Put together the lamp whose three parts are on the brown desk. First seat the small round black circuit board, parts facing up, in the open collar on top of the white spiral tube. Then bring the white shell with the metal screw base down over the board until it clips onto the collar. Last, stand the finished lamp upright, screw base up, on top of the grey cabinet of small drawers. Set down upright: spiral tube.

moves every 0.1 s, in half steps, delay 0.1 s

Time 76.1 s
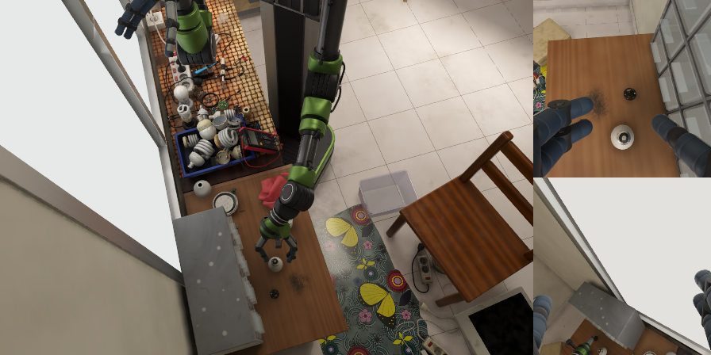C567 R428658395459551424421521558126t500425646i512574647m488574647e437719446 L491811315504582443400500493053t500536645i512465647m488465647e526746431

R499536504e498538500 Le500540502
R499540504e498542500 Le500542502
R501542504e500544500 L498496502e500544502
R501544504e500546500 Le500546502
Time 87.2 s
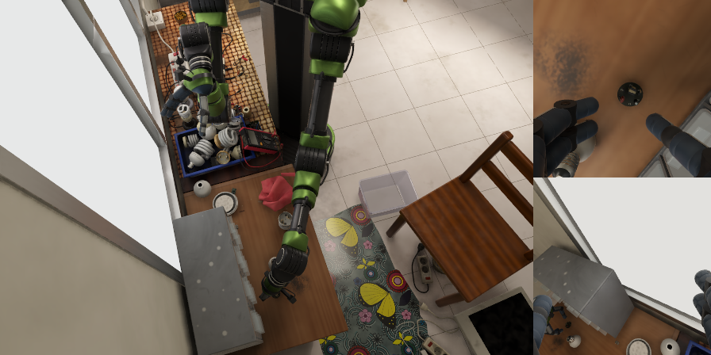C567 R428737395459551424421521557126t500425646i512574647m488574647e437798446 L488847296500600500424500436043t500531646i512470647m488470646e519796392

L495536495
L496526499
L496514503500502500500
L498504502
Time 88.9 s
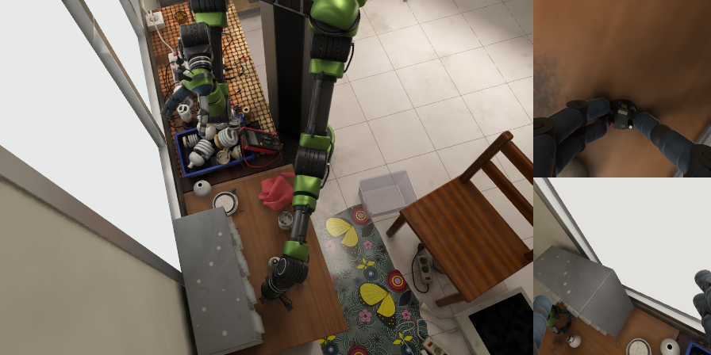C567 R428737395459551424421521557126t500425646i512574647m488574647e437798446 L487858294500600500417500444022t500520646i512481647m488480646e519791388

Lt500495500i500505500m500504500
Lt500499499i500501499m500499500
Lt500496498i500503498m500502499
Lt500494497i500505498m500504499
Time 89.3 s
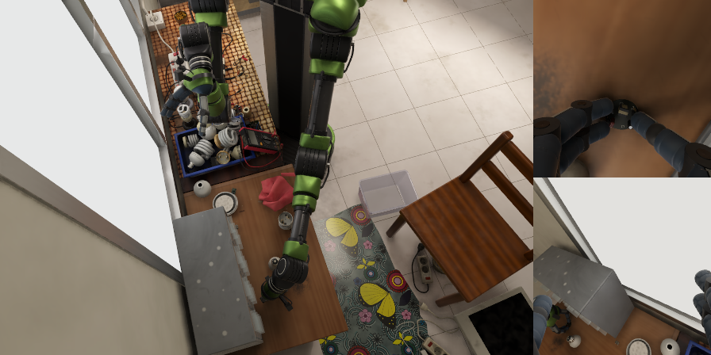C567 R428737395459551424421521557126t500425646i512574647m488574647e437798446 L487857294500600500417500444017t500517646i512483647m488482647e519791388

hold
Lm500504499
hold
hold
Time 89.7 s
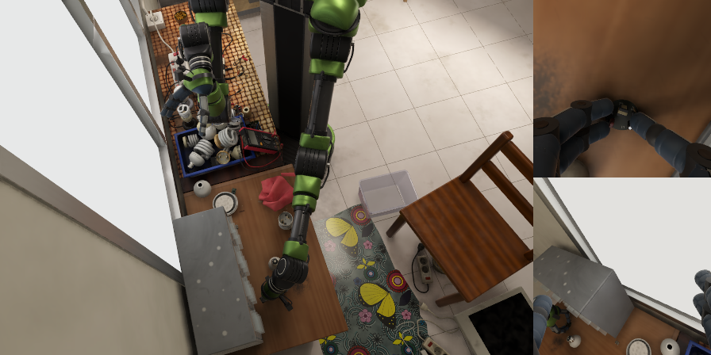C567 R428737395459551424421521557126t500425646i512574647m488574647e437798446 L487858294500600500417500444016t500516645i512484647m488482647e519791388

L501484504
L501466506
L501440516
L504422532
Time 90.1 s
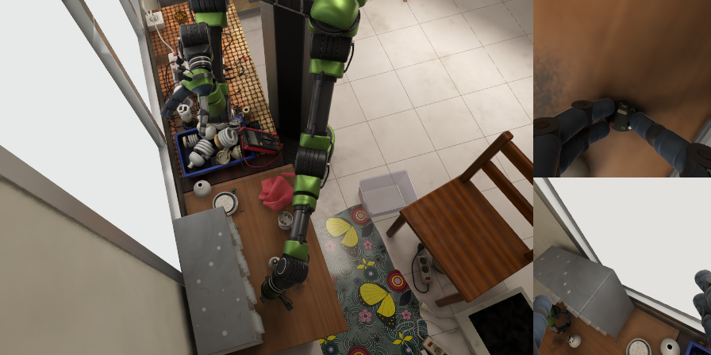C567 R428737395459551424421521558126t500425646i512574647m488574647e437798446 L487856294500600500417500444015t500515645i512485646m488482647e519792389

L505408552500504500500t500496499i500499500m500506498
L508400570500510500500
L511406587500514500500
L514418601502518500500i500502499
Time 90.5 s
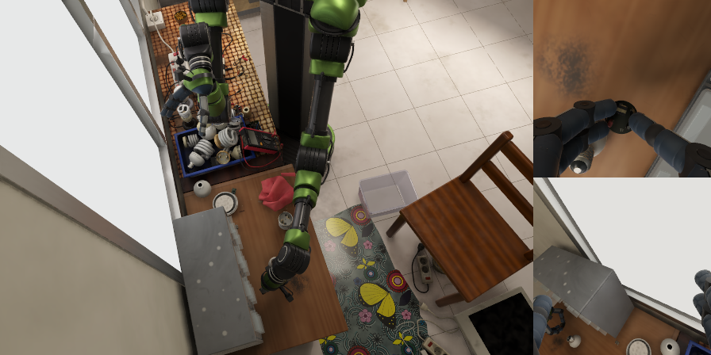C567 R428737395459551424421521558126t500425646i512574647m488574647e437798446 L488842300500600499416499446014t500515645i512486646m488481647e520799395

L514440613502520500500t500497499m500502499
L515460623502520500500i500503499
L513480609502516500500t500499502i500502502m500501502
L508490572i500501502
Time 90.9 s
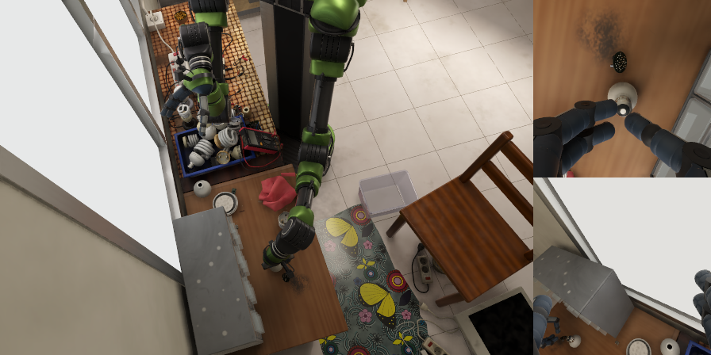C567 R428737395459551424421521557126t500425646i512574647m488574647e437798446 L491831318500600499411499455006t500511644i512488645m488487645e522810404

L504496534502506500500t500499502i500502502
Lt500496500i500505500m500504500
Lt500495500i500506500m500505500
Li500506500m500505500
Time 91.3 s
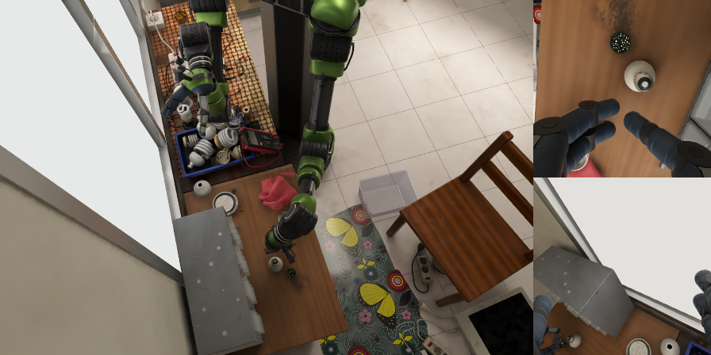C567 R428737395459551424421521557126t500425646i512574647m488574647e437798446 L492829327500600499409499459004t500509646i512490647m488488647e523814410

Lt500502500i500499500m500501500
L502500502494506501500t500513500i500489500m500491500
L506502499486512502500t500521500i500480500m500482500
L513508496474524503500t500521500i500479500m500481500
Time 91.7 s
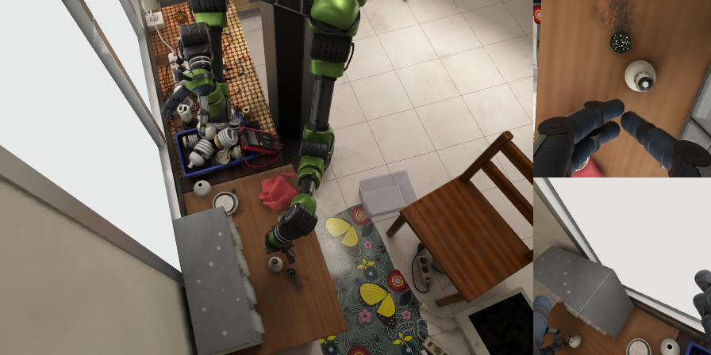C567 R428737395459551424421521558126t500425646i512574647m488574647e437798446 L492830326500600499408499460001t500509646i512492647m488490647e523814410

L519512493464534504500
L523516490456542506500
L526516487450546507500t500502500
L526518487448548507500
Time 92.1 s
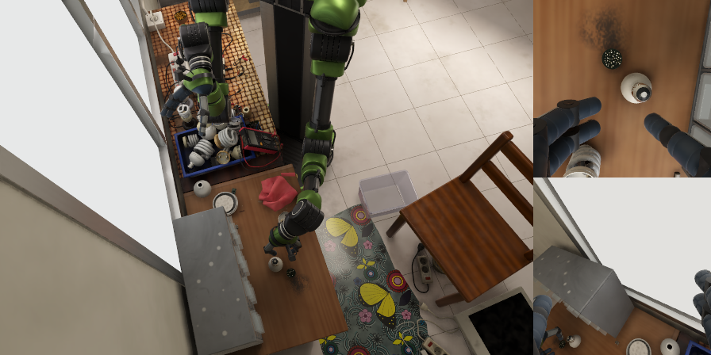C567 R428737395459551424421521557126t500425646i512574647m488574647e437798446 L495832325496598482403491477040t500530646i512472647m488472647e527818415

L528520487448548507500
L528520485448550507500
L528520485448550507500
L527522483446550507500
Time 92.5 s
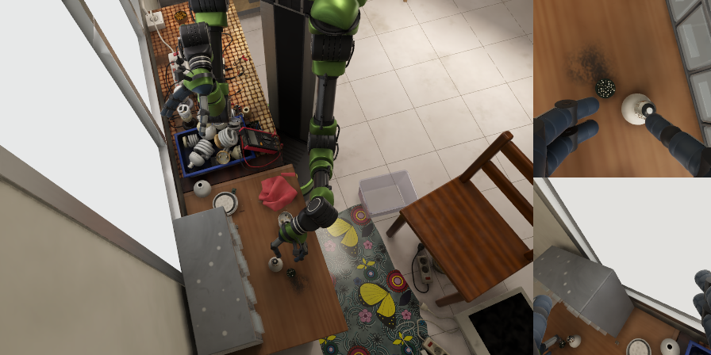C567 R428737395459551424421522557126t500425646i512574647m488574647e437798446 L499835321483588457402485509042t500530646i512471647m488471647e532822423

L528522485446550507500
L526524483446550507500
L526526483446548505500
L522528484446548505500
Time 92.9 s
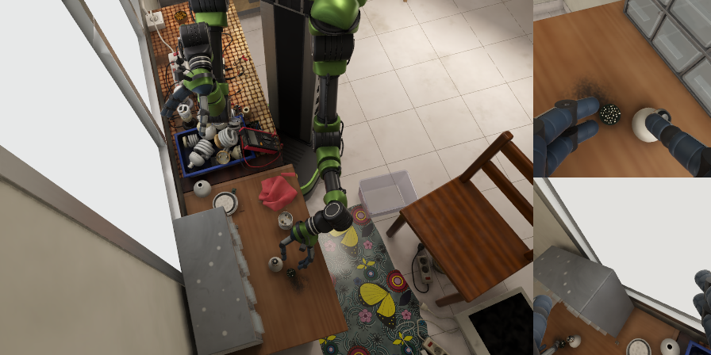C567 R428737395459551424421522557126t500425646i512574647m488574647e437798446 L503839318464571440410488541042t500530646i512471647m488471647e536824427

L520530484448550505500
L516532485448550507500
L512534486448550507500
L506534487448548507500
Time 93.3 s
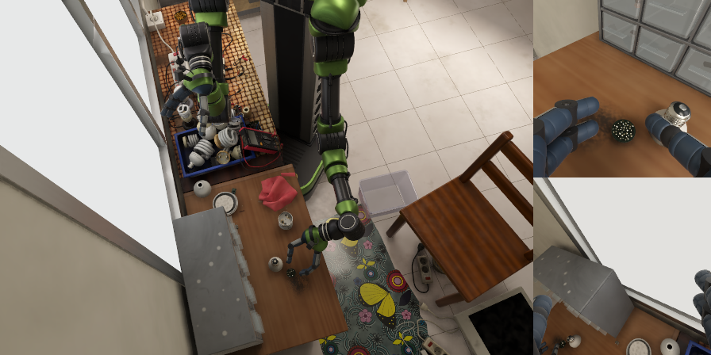C567 R428737395459551424421522557126t500425646i512574647m488574647e437798446 L506844314443551435425501567042t500530646i512471647m488471647e540823424

L500532490452544506500
L497530492462536505500
L493526497472526503500
L494518499
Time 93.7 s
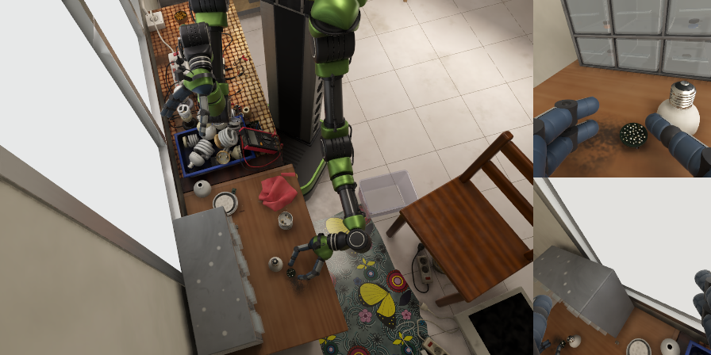C567 R428737395459551424421521557126t500425646i512574647m488574647e437798446 L506849312425530441444519581042t500530646i512471647m488471647e543818415

L496510501492506499500
hold
hold
hold
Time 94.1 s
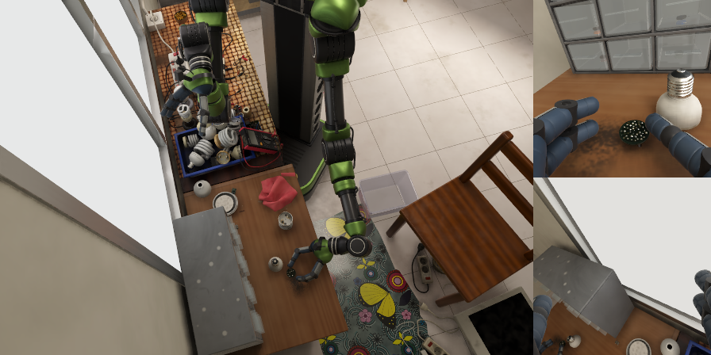C567 R428737395459551424421521557126t500425646i512574647m488574647e437798446 L506852312421526444449525583042t500530646i512471647m488471647e544816412

L492504503502506500500
L487512504502510498500
L481520505502514498500
L480524503502514498500
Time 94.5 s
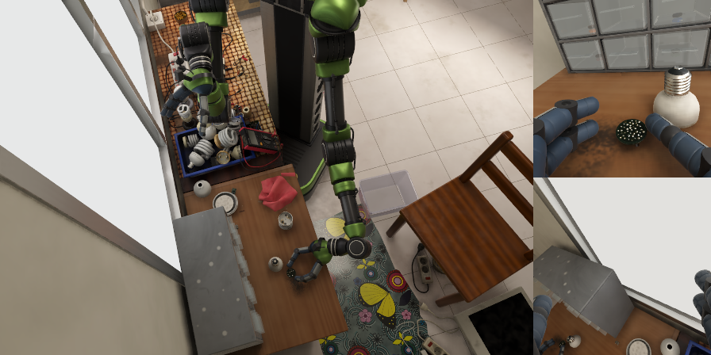C567 R428737395459551424421521557126t500425646i512574647m488574647e437798446 L504854312419526447452524585042t500530646i512471647m488471647e544814410

L484522501
L488518500500506500500
hold
hold
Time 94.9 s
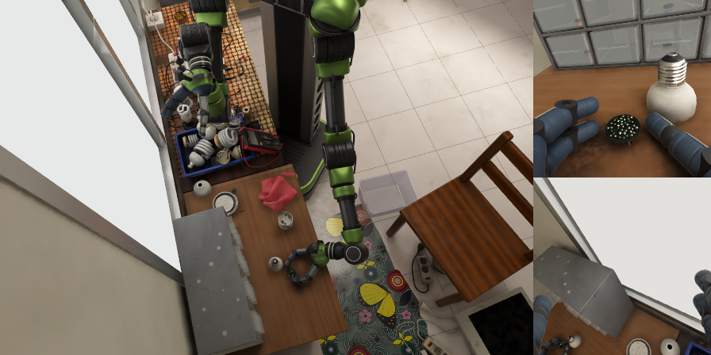C567 R428737395459551424421521557126t500425646i512574647m488574647e437798446 L502858312417527452457524587042t500530646i512471647m488471647e544811405

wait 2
Lt500496500i500505500m500504500
Lt500495500i500506500m500505500
Lt500495500m500505500
Lt500495500i500506500m500505500
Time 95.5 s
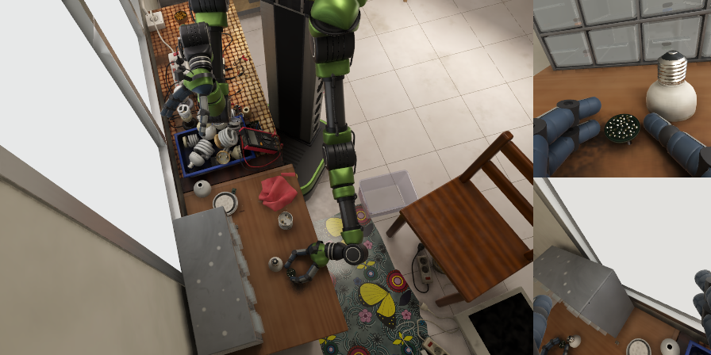C567 R428737395459551424421521557126t500425646i512574647m488574647e437798446 L502858312417527452457524587036t500527646i512474647m488474647e544810404

Lt500495500i500505500m500505500
Lt500497499i500503499m500503499
Lt500497499i500503499m500503499
Lt500496499i500503499m500504499
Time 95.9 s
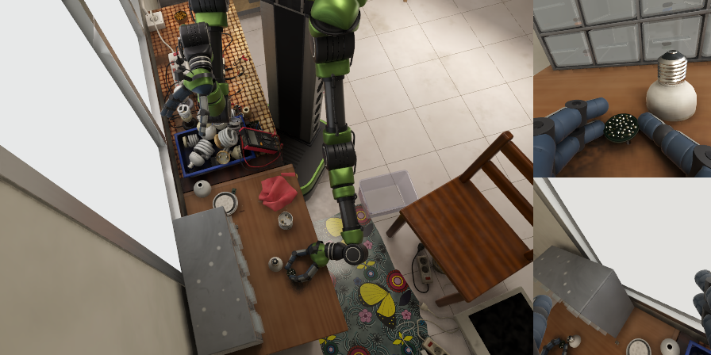C567 R428737395459551424421521557126t500425646i512574647m488574647e437798446 L502858312417527452457524587027t500523646i512479647m488477647e544810404

hold
hold
hold
Lm500505499
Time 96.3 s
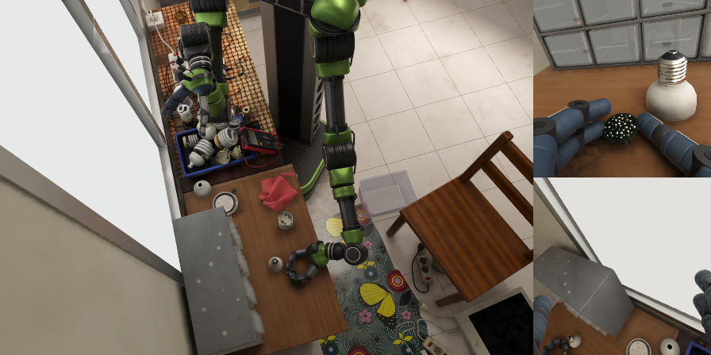C567 R428737395459551424421521557126t500425646i512574647m488574647e437798446 L502858312417527452457524587025t500521645i512482646m488477647e544810404

hold
hold
L501490504
L503482504500502498500
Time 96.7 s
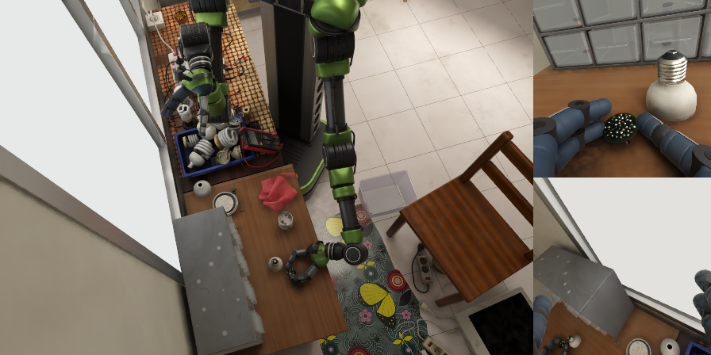C567 R428737395459551424421521557126t500425646i512574647m488574647e437798446 L502858312417527452457524587024t500521645i512482646m488477647e544810404

L505476503491506493500
L507472503481512485500
L505474503465522472500
L505476503450530460500
